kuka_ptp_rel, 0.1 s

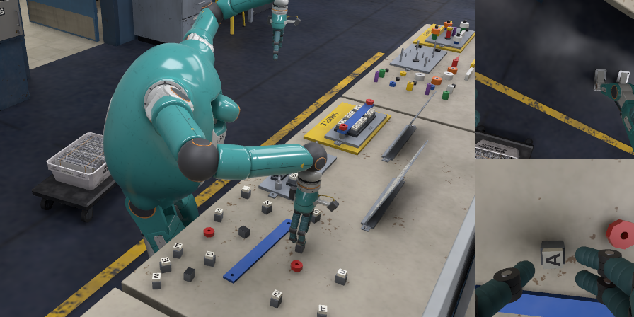R joints 70 87 -63 108 93 -81 144, 427 -378 59, 0 -1 -100, -29 -96 1, 35, tips 0 -26 146, 12 26 147, -12 26 147. L joints -25 93 62 106 -76 114 -73, 276 517 248, 1 0 -100, 3 -100 0, 126, tips 0 75 145, 12 -74 147, -12 -74 147. Torso joints 470. Base. Camera 375 -1540 954, -10 86 -51, 99 14 4

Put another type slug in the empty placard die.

R: PTP_REL {A1 -0.71, A2 -0.35, A3 -0.29, A4 -0.17, A5 -0.63, A6 0.82, A7 0.31}
R: GRIP(34.5)
